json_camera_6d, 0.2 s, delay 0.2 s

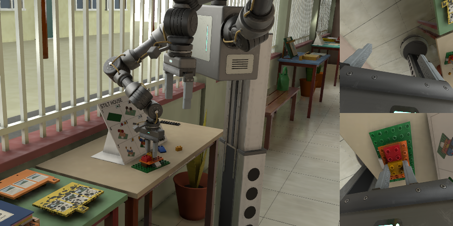R -84 185 1877, -4 97 26, -77 -20 60, 30. L 21 -38 1144, -4 97 26, -39 -25 88, 110. Base. Camera 725, 4 -97 -26
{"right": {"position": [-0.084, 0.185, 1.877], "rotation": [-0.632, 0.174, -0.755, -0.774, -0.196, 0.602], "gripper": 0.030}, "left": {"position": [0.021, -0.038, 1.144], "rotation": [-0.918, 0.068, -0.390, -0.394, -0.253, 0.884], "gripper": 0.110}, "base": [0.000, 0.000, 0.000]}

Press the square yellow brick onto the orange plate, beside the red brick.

{"right": {"position": [-0.084, 0.191, 1.879], "rotation": [-0.632, 0.174, -0.755, -0.774, -0.195, 0.602], "gripper": 0.000}, "left": {"position": [0.021, -0.038, 1.144], "rotation": [-0.918, 0.068, -0.390, -0.394, -0.253, 0.884], "gripper": 0.110}, "base": [0.000, 0.000, 0.000]}
